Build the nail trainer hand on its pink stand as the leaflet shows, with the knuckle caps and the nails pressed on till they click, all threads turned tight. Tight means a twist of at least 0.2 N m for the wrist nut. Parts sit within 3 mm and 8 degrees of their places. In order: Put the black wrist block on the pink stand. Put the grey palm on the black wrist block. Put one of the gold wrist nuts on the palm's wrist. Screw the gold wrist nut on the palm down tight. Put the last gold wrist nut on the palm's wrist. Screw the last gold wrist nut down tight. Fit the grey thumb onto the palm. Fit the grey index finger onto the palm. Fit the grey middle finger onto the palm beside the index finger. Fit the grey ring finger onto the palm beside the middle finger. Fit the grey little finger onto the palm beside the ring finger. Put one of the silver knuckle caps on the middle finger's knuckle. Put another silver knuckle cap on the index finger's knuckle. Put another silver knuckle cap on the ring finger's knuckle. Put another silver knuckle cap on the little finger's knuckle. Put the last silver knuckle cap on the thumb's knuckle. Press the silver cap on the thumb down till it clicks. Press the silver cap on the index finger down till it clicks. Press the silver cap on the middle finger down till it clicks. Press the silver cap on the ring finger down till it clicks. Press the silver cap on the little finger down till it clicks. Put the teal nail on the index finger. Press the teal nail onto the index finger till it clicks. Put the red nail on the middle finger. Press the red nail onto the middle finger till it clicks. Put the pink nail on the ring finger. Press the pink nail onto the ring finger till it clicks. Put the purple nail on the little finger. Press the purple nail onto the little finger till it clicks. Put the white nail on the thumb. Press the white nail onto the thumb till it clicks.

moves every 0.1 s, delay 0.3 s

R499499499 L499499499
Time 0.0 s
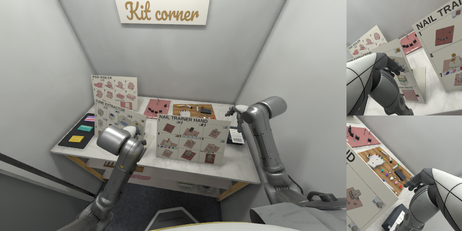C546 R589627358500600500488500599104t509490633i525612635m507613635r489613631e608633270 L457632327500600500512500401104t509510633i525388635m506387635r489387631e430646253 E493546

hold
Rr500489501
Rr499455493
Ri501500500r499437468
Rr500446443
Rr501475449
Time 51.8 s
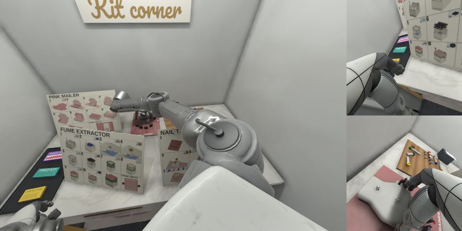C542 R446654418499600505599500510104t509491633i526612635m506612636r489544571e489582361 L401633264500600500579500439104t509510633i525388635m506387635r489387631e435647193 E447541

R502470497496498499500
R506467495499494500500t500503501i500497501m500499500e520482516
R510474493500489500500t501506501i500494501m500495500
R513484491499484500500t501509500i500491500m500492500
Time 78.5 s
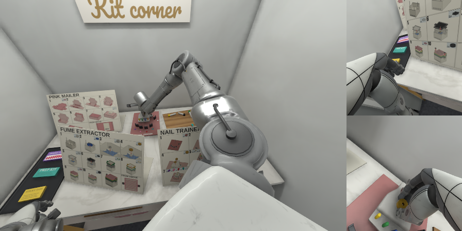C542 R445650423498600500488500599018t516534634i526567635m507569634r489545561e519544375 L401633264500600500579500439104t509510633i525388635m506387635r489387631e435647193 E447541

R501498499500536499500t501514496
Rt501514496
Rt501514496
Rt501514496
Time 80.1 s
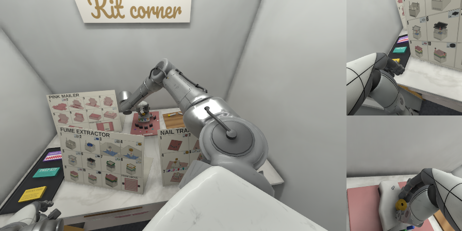C542 R445650423500600500564500577027t515529634i526572635m507573635r489547560e497550370 L401633264500600500579500439104t509510633i525388635m506387635r489387631e435647193 E447541

R500499499500459500500r500499506
R502499498500448500500r500499505
R503499497500445500500t500499500r500498505e544490510
R502499497500445500500
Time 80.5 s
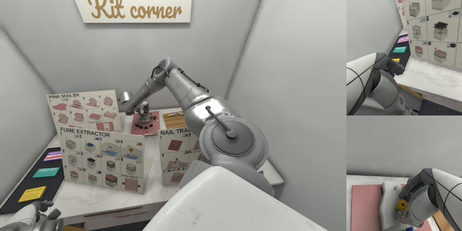C542 R445650423500600501548499588029t515528634i526574635m507574635r489545565e500549370 L401633264500600500579500439104t509510633i525388635m506387635r489387631e436647193 E447541

R500499498499444501500
R501499498499444501500e533499503
R502498499499445501500
R502498499499445501500
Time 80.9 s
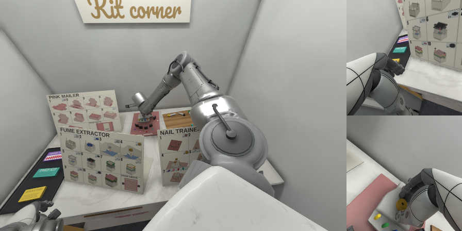C542 R445650423501600501472499596030t515527634i526574635m507574635r489543571e517545375 L401633264500600500579500439104t509510633i525388635m506387635r489387631e435647193 E447541

R501497499499445501500
R501497499500445501500e485516500
R500497499500447501500e483533500 Le500497499
R503499499499465500500
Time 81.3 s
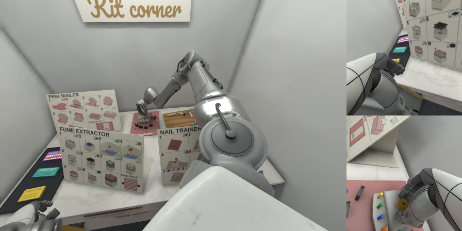C542 R445649423501600501412500547031t515527634i526574635m507574635r489543571e526543375 L400632264500600500579500439104t509510633i525388635m506387635r489387631e434647193 E447541

R503500498498486500500
R501498498499497500500
Rt500502500i500499500
Rt501505500i500495500m500496500
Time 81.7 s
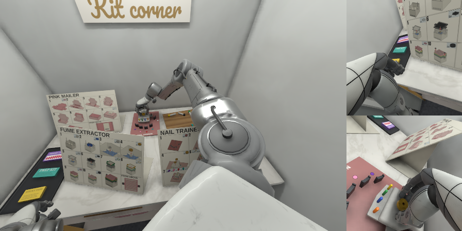C542 R445650423500600501401500488031t515527634i526574635m507574635r489543571e521552375 L400633264500600500579500439104t509510633i525388635m506387635r489387631e435647192 E447541

hold
Rt501504500i500495500
Rt501504500i500495500m500501500
Ri499495500m500502500
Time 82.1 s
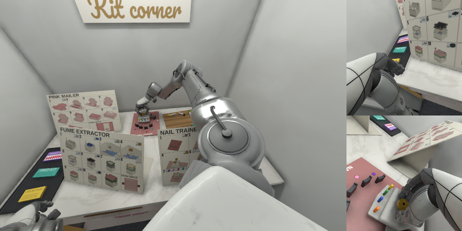C542 R445650423500600501401500487026t515530634i526571635m507572635r489543571e520553375 L400633264500600500579500439104t509510633i525388635m506387635r489387631e435647193 E447541

Rt500499500i499499500m500500501
Rt500504499i499497499m500497500
Rt501509497i499494498m500494498r500500497
Rt500506498i499496498m500496498
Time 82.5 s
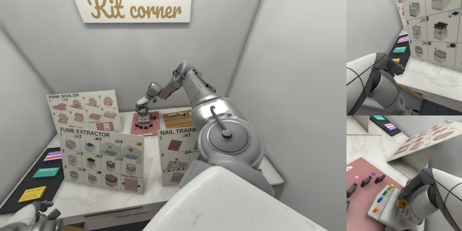C542 R445650423500600501401500487022t516533634i526568636m507573636r489543571e520553375 L400633264500600500579500439104t509510633i525388635m506387635r489387631e435647193 E447541

R501498498500502500500t500506498i499496498r500500497
R501499499500520500500t500507498i499495498m500496499r500500497e514497501
R500498499500541500500t500508498r500500497
R500497498501552501500t500509498i499494499m500495499r500500497
R500497498501555501500t500511497i499493498r500501497
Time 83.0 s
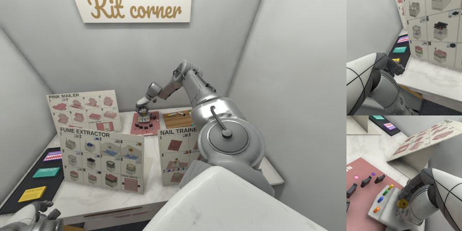C542 R446650422500600500400500491019t516534634i526568635m507571635r489543568e521553375 L401633264500600500579500439104t509510633i525388635m506387635r489387631e435647192 E447541

R499497499501555501500t501512497m499494498r500501497e488483498
R499498500501555500500t501512497i498492498r500501497e489500499
R501498499500555499500t501513496i498494498m500496498e484513500
R502499499500555499500t501514496r500501498
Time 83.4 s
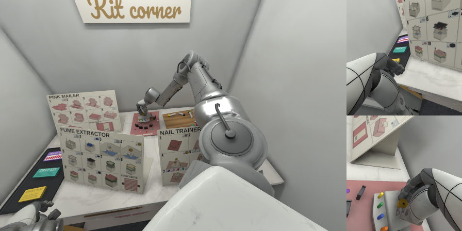C542 R445650423499600500421499561018t516534634i526567635m507571635r489544564e526544375 L400633264500600500579500439104t509510633i525388635m506387635r489387631e435647192 E447541

R501499499501555499500t501514496
R501499499501555499500t501513496r500502499e452512492
R501499499500555499500t501513496
R501498499500553498500t501513496m500497499e450517485
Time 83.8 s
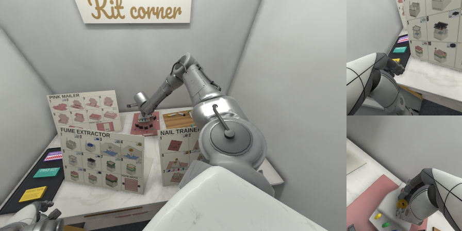C542 R445650423498600500488500599018t516534634i526567635m507569634r489545561e521546375 L401634264500600500579500439104t509510633i525388635m506387635r489387631e435647192 E447541

R502498498500535498500t501514496
R502498498501514498500t501514496
Rt501513496
Rt501513496
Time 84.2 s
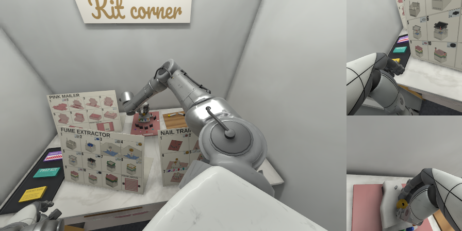C542 R445650423499600500560501580018t516534634i526567635m507569634r489547560e503551371 L401633264500600500579500439104t509510633i525388635m506387635r489387631e436647192 E447541

Rt500511497i499495499m500498499
Rt500504499i500498500m500499500
Rt500499500i500501500m500501500
hold
Rm500501500
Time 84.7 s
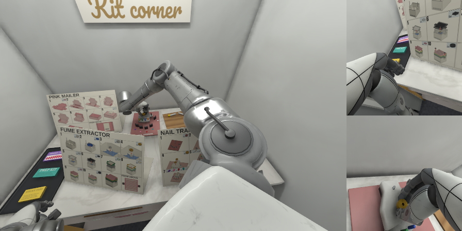C542 R445650423500600501564499577018t516534634i526567635m507569634r489547560e499552370 L401633264500600500579500439104t509510633i525388635m506387635r489387631e436647192 E447541

Rt500500499i500501500m500502500
Rt500499500i500502500m500503500
Rt500498500i500504500m500503500
Rt500498500i500503500m500501500
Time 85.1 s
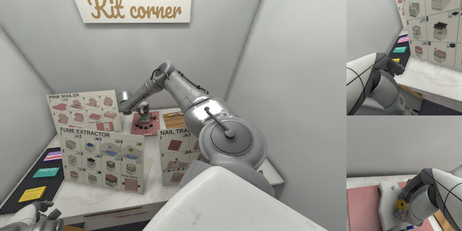C542 R445650423500600501564499577023t515530634i526569635m507570635r489547560e499552370 L401633264500600500579500439104t509510633i525388635m506387635r489387631e435647193 E447541

Ri500501500
R500499498500498500500t500499500i500501500r500498503
R500499499500480500500t500499500m500501500r500497507
R500499499500459500500m500501501r500497507e530486509
R501498498500448500500i500501500r500499506
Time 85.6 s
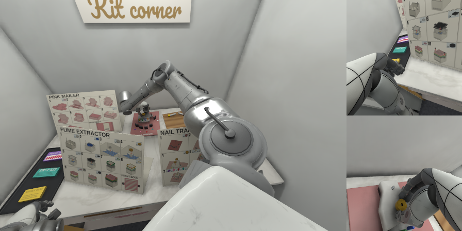C542 R445650423500600501564499577028t515528634i526573635m507573635r489547560e499552370 L401633264500600500579500439104t509510633i525388635m506387635r489387631e435647193 E447541

R502498497500445500500r500500504
R501498498499445501500r500500503e543492507
R501499498499445501500r500500502
R501499497499445501500
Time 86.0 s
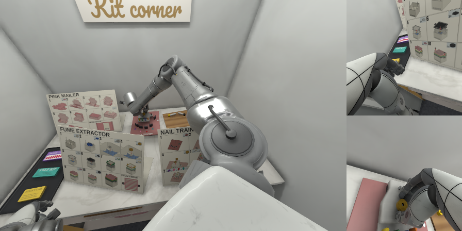C542 R445649423501600501521499598030t515528634i526573635m507574635r489543568e510547373 L401633264500600500579500439104t509510633i525388635m506387635r489387631e435647193 E447541

R502499498499444501500
R502498499499444501500
R501497499500445501500e487501500
R499496499500445502500
